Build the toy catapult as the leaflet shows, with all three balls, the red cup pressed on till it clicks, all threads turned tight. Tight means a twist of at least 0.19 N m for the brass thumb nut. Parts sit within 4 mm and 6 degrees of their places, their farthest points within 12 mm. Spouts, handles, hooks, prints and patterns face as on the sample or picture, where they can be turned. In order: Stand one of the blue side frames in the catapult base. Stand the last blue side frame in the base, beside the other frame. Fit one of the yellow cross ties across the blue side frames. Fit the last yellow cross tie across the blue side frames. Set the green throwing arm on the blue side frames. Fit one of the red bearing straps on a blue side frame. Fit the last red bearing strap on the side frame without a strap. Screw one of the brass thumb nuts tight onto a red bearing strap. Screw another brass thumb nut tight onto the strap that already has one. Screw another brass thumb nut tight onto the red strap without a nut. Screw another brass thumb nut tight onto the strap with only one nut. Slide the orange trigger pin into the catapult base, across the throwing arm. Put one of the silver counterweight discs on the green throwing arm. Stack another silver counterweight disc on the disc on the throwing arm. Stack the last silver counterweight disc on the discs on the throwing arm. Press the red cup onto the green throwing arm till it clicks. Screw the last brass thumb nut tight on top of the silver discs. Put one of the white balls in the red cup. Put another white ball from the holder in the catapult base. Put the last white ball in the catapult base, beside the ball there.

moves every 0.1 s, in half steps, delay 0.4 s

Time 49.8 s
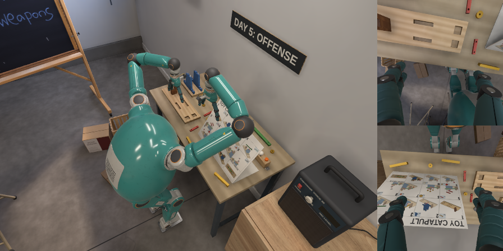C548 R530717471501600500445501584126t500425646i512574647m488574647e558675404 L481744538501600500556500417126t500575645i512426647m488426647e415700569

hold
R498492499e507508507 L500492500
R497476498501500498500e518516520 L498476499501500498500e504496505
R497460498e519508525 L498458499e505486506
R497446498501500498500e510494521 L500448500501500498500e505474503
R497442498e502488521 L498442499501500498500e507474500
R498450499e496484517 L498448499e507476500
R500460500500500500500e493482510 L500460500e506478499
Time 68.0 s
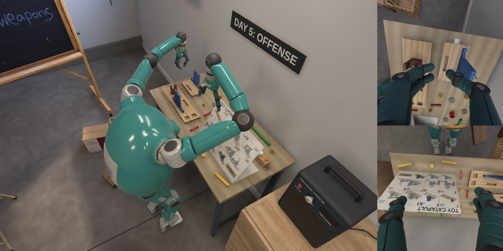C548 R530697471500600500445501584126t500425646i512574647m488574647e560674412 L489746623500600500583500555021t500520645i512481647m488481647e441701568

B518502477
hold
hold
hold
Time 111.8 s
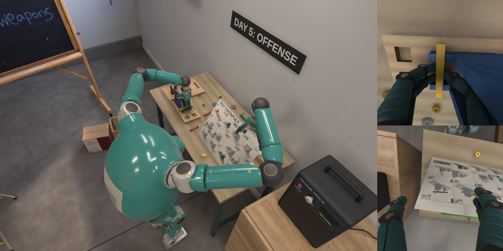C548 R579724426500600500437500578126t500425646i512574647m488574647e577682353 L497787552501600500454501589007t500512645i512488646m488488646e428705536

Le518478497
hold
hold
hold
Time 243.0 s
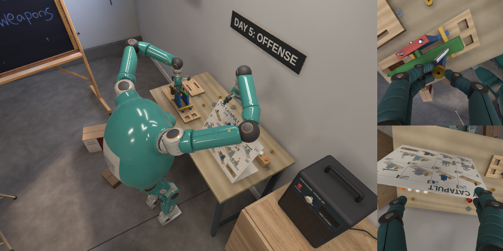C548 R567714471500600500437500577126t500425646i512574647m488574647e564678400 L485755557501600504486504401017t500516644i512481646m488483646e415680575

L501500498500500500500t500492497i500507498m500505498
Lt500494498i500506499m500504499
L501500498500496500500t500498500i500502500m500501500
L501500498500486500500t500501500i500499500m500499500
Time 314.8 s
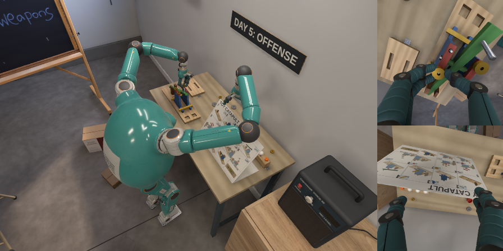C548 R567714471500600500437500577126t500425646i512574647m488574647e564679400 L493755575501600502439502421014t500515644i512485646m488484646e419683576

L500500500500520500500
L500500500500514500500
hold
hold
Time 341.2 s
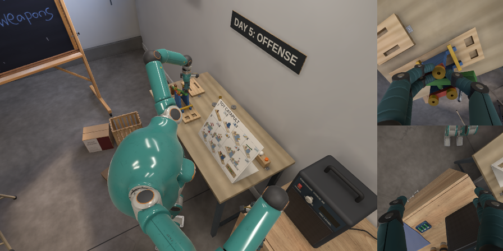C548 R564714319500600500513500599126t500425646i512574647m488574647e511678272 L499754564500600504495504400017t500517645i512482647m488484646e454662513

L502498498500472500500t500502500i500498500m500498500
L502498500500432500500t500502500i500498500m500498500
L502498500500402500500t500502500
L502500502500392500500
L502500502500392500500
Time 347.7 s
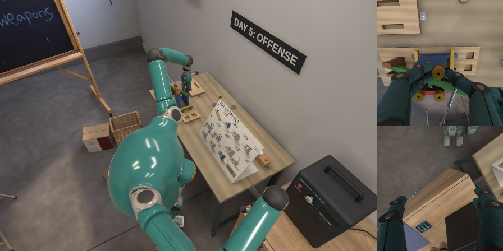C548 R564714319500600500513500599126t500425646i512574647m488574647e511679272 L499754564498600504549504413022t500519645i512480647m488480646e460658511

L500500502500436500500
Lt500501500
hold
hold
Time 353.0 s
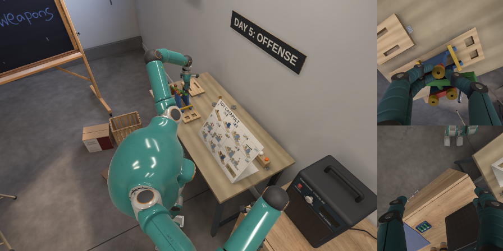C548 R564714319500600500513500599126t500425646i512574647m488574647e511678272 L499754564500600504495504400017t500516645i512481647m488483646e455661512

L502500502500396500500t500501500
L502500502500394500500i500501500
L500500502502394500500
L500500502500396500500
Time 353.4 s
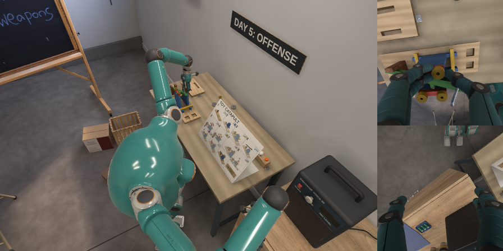C548 R564714319500600500513500599126t500425646i512574647m488574647e511679272 L499754564499600504538504408022t500518645i512479647m488480646e457659512

L500500502500402500500
L500500502500438500500
L500502500500478500500
hold
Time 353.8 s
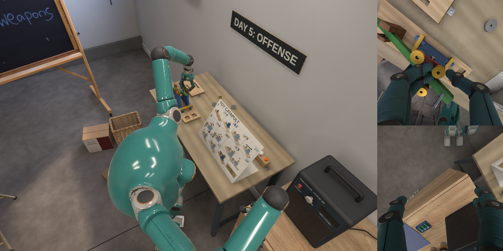C548 R564714319500600500513500599126t500425646i512574647m488574647e511678272 L499754564497600502592504462022t500519645i512479647m488480646e465656511

hold
L500500500500508500500t500498501i500504500m500503501
L502500500500522500500t500499500i500503499m500501500
L500502500500554500500t500495498i500505498m500504499
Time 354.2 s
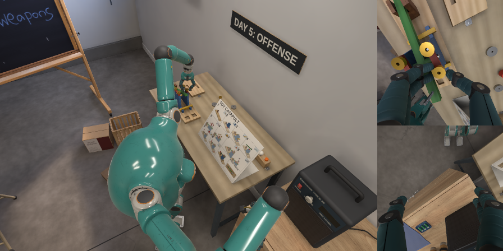C548 R564714319500600500513500599126t500425646i512574647m488574647e511678272 L499754565497600501600503499022t500519645i512479647m488480646e469655510

L500504498500584500500t500491496i500508497m500506498
L500502498500598500500t500491496i500509497m500506498
L500500498500602500500t500493498i500507498m500505499
L500500498500604500500t500495499i500506499m500503499
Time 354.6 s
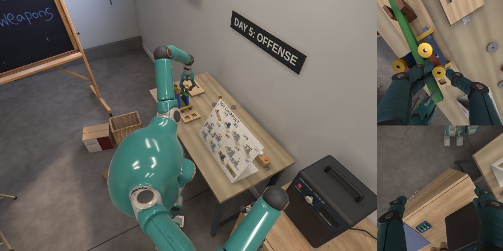C548 R564714319500600500513500599126t500425646i512574647m488574647e511679272 L499754564497600501599504486020t500518645i512481647m488482646e469655510

L498500498498604500500
L498500498498604500500e460522506
L498500500500596500500t500494498i500508498m500505499
L500500500500560500500t500496499i500507498m500504499
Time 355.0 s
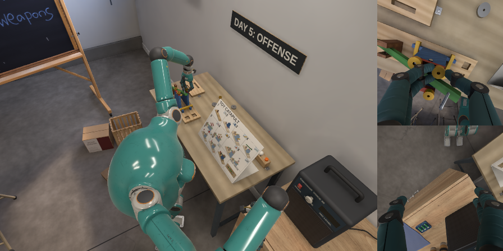C548 R564714319500600500513500599126t500425646i512574647m488574647e511679272 L499754564498600504565504424017t500517644i512481646m488483646e463657511

hold
Lt500495498
L502502498500500500500t500494498m500505499
Lt500493497i500508497m500505498
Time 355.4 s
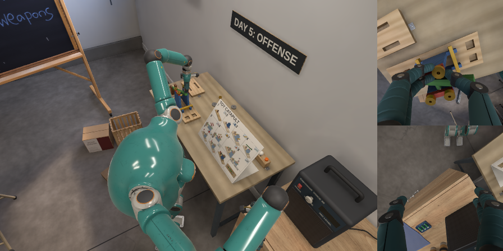C548 R564714319500600500513500599126t500425646i512574647m488574647e511678272 L499754564500600504499504400017t500516645i512481647m488483646e455661512

L500500498t500495498i500507498
L500500498500496500500t500498499i500502499m500502499
L502500500500486500500t500501500i500499500m500499500
L502500500500454500500t500502500i500498500m500498500
L502500500500418500500t500503500i500498500m500498500
L502500500500402500500t500502500i500498500
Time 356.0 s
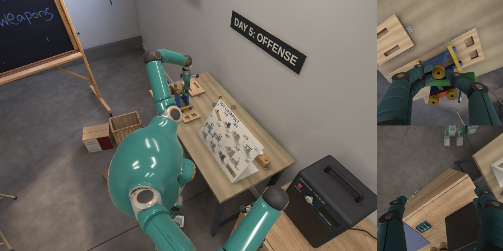C548 R564714319500600500513500599126t500425646i512574647m488574647e511678272 L499754564500600504495504400017t500516645i512481647m488483646e455661512

L502498502500402500500i500499500
L500498502500400500500
L502500502502398500500
L502502502502400500500t500501500
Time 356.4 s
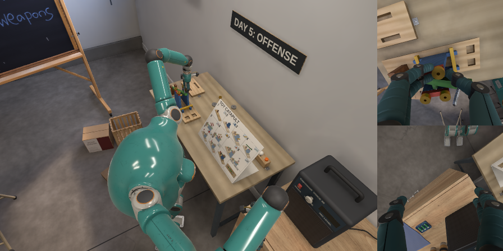C548 R564714319500600500513500599126t500425646i512574647m488574647e511678272 L499754564499600504529504404022t500519645i512480647m488480646e458659512

L500500504500406500500
L498500502500442500500t500501500
L500500500
hold
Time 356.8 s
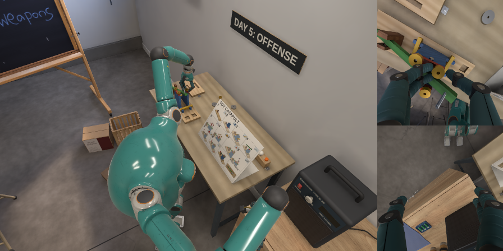C548 R564714319500600500513500599126t500425646i512574647m488574647e511678272 L499754564497600503586504449024t500520645i512479647m488479646e465656511

hold
Lm500501501
L500502498500504498500t500497501i500505500m500504501
L500502498500510498500
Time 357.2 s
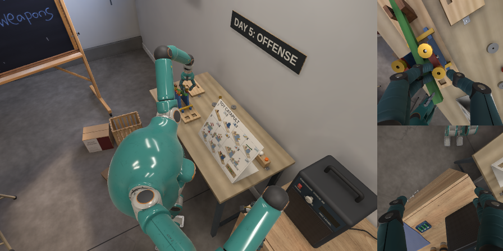C548 R564714319500600500513500599126t500425646i512574647m488574647e511678272 L499754565496600501600504492025t500521645i512479647m488479646e469655510

L500502498500530500500t500499500i500502500m500501500e484506502
L500502498500564500500t500497498i500503498m500503498
L500504498500588500500t500492496i500507497m500504498
L500502498500598500500t500491496i500508497m500505498
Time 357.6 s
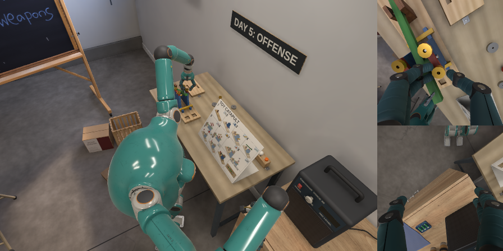C548 R564714319500600500513500599126t500425646i512574647m488574647e511678272 L499754564497600501599503490024t500520645i512479647m488480647e469654510

L500500498500598500500m500505499
L498500498500598500500t500496499i500506498m500503499
L498500498500600500500
L498500498498598502500i500507498
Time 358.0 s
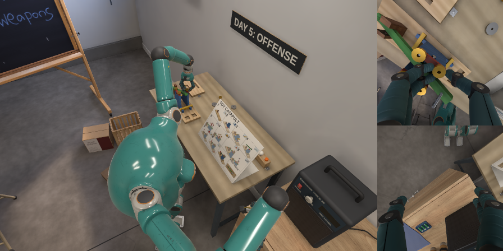C548 R564714319500600500513500599126t500425646i512574647m488574647e511679272 L499754564497600503587504450018t500518644i512481646m488484645e465656511

L500500498498578502500t500495499m500503499
L502500500500542500500t500494498i500508498m500505499
Lt500493498i500509498
Lm500506498
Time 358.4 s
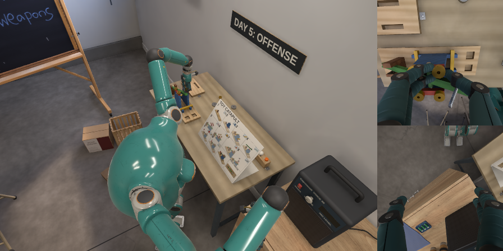C548 R564714319500600500513500599126t500425646i512574647m488574647e511679272 L499754564499600504531504405017t500517644i512481646m488484645e458659512

Lt500493498i500510497
Lt500496499i500506499m500504499
L500500498500494500500t500499500i500501500m500501500
L502500498500472500500t500501500i500499500m500498500
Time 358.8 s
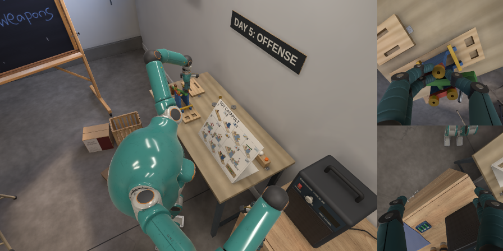C548 R564714319500600500513500599126t500425646i512574647m488574647e511679272 L499754564500600504494504400017t500516644i512481646m488484645e455661512

L502500498500436500500t500502500i500498500m500498500
L502500500500410500500e524486499
L502500502500402500500
L502500502500400498500i500500499
L502500502500400500500m500502499
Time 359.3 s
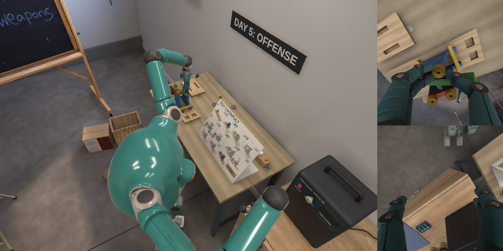C548 R564714319500600500513500599126t500425646i512574647m488574647e511679272 L499754564500600505503505400019t500517645i512480647m488483646e455660512

L502498502502400500500
L500500502502398500500
L500500502500418500500
L500500502500458500500
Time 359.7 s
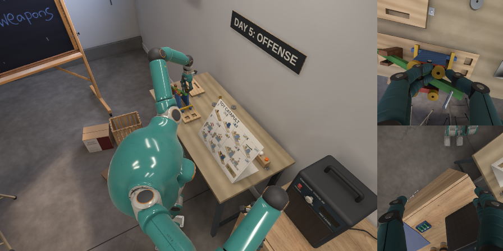C548 R564714319500600500513500599126t500425646i512574647m488574647e511678272 L499754564498600503567504426022t500519645i512479647m488481646e461657512

hold
hold
L500500500500508500500t500499501i500502501m500497502
L500500500500520500500i500504501
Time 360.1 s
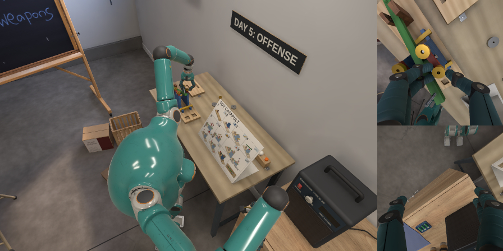C548 R564714319500600500513500599126t500425646i512574647m488574647e511678272 L499754564497600502599504487021t500519645i512479646m488482645e468655511

L500502498500550500500m500498501
L500502498500582500500t500498499i500501499m500501499
L498502498498596500500t500495498i500503498m500504499
L498500498498598500500t500493497i500505497m500505498
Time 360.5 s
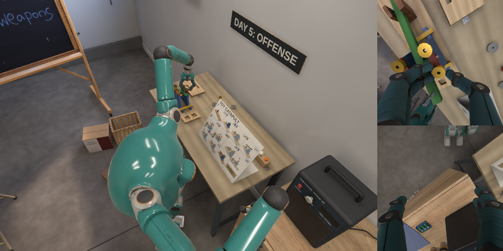C548 R564714319500600500513500599126t500425646i512574647m488574647e511678272 L499754564497600502599504489021t500519645i512479646m488481646e469655511

L500500498500598500500i500506498m500505499
L500500498500598500500
L498498500500598500500m500505499e464522504
L498500500500592500500
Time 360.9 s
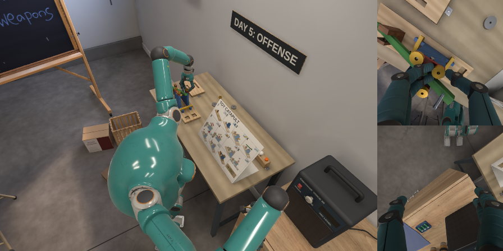C548 R564714319500600500513500599126t500425646i512574647m488574647e511678272 L499754564497600503581504441019t500517645i512480647m488481646e464656511

L498500498500558500500
L500498498
hold
hold
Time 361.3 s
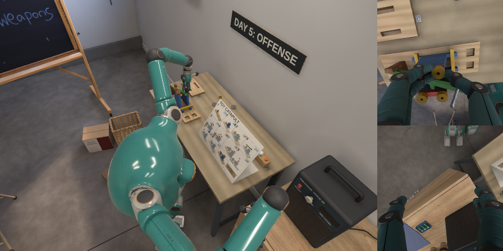C548 R564714319500600500513500599126t500425646i512574647m488574647e511678272 L499754564499600504520504402018t500516645i512481646m488482646e457660512

hold
hold
hold
L502498500
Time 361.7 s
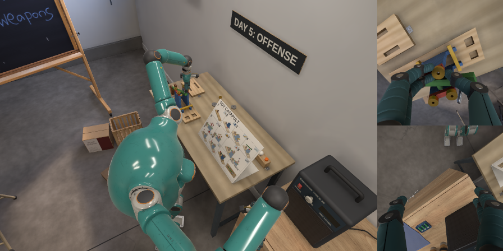C548 R564714319500600500513500599126t500425646i512574647m488574647e511679272 L499754564500600504495504400018t500516645i512481646m488482646e454661512

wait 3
L500500500500496500500t500497499i500503499m500503499
L500500500500484500500t500499500i500501500m500500501
L502498500500444500500t500502500i500498500m500498500
L502498500500404500500t500502500m500498500
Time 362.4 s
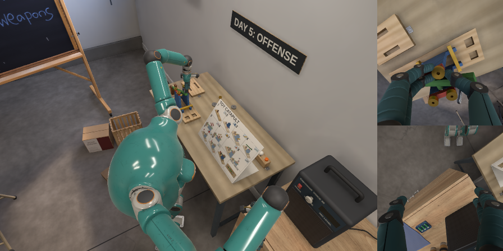C548 R564714319500600500513500599126t500425646i512574647m488574647e511679272 L499754564500600504495504400018t500516645i512481646m488482646e455661512

L502498500500386500500i500498500
L502500500500380500500i500499500
L502500502502382500500i500501500
L502500502502390500500m500501499
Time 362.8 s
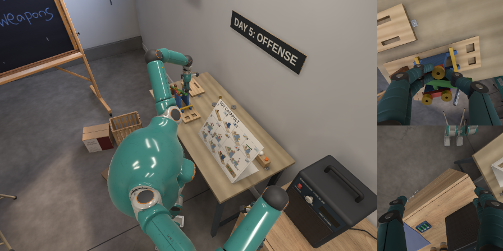C548 R564714319500600500513500599126t500425646i512574647m488574647e511679272 L499754564499600504524504403021t500518645i512480646m488480647e456660512

L500500502500430500500e514496500
L500500500500474500500
Lm500501500
hold
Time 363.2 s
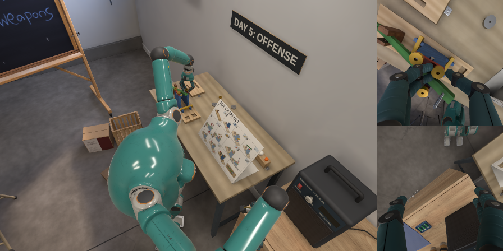C548 R564714319500600500513500599126t500425646i512574647m488574647e511679272 L500754564497600503590504456022t500519645i512479646m488479647e465656511

L500500500t500499501i500500501m500503501
L498500498500508500500i500499500m500504500
L498500498500524500500t500501500i500501500m500501500
L498502498500560500500t500497499i500503499m500501499
L500502498498596500500t500493497i500506498m500504498
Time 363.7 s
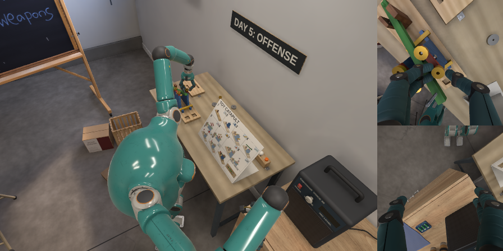C548 R564714319500600500513500599126t500425646i512574647m488574647e511678272 L500754564497600502597504476022t500519645i512479646m488479646e467655511

L500502498498614500500i500506498
L498500498500616500500t500495498
L498500498500616500500i500507498m500504499
L498500500498608500500
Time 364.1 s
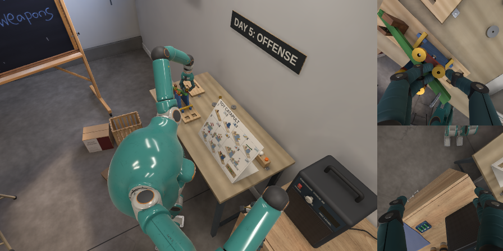C548 R564714319500600500513500599126t500425646i512574647m488574647e511678272 L499754564497600503589504456021t500518645i512479647m488481646e465656511

L500500500498568500500
L502500500500524500500
hold
hold
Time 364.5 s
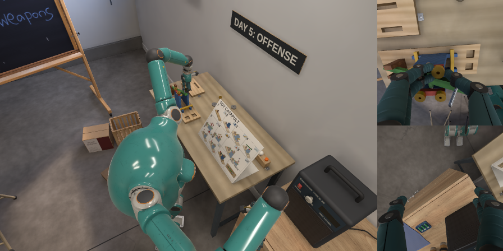C548 R564714319500600500513500599126t500425646i512574647m488574647e511678272 L499754564499600504525505403018t500516644i512480646m488482645e457659512

L500500498500496500500i500505499m500503500
L500500498500484500500t500499500i500502500m500501500
L502498500500444500500t500501500i500499500m500499500
L504498500500404500500t500502500i500498500m500498500
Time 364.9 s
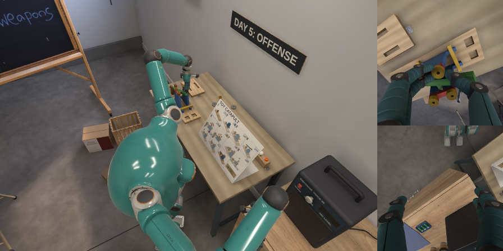C548 R564714319500600500513500599126t500425646i512574647m488574647e511678272 L499754564500600504495504400018t500516644i512480646m488482646e455661512

L502500502500386500500
L502500502500380500500m500501499e532484496
L502500502502380500500
L500500502502390500500i500502500
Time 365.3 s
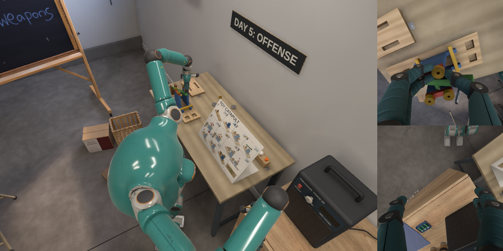C548 R564714319500600500513500599126t500425646i512574647m488574647e511678272 L499754564499600504514504401019t500517645i512480647m488481646e456660512

L500500502500430500500i500502500
Lt500502500i500501500m500501500
L500500500500496500500
hold
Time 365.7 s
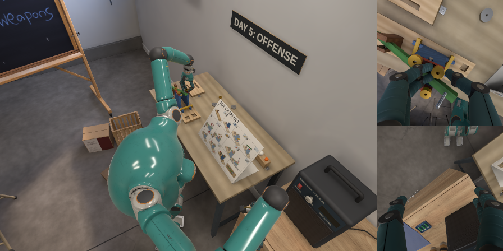C548 R564714319500600500513500599126t500425646i512574647m488574647e511678272 L499754564497600503585504447022t500518645i512478647m488480646e464656511

hold
L500500500500510500500t500498501i500505500m500502501
L500500500500524500500t500497501i500501500m500503501
L498502498500560500500m500503501
